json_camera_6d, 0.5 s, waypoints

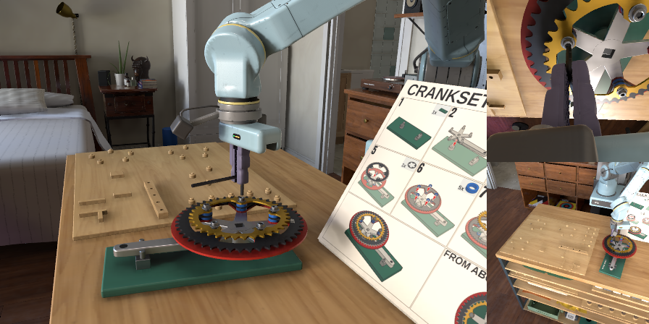R -7 20 653, 0 96 29, 60 23 -77, 4. Base. Camera 1156, 1 -96 -29
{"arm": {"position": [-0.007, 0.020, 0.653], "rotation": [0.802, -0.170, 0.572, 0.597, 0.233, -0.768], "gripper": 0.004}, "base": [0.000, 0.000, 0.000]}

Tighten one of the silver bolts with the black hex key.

{"arm": {"position": [-0.004, 0.017, 0.649], "rotation": [0.106, -0.297, 0.949, 0.994, 0.034, -0.100], "gripper": 0.000}, "base": [0.000, 0.000, 0.000]}
